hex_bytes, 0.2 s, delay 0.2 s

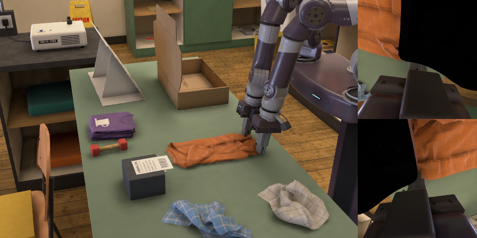R 242 796 1403, -15 99 -3, -95 -15 -26, 3. L 277 796 1288, -15 99 -5, 95 16 27, 3. Base. Camera 815, 0 47 89, 100 1 0

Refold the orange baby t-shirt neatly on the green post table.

7F983076481C812805F918077B87687E57F5803F56800800800
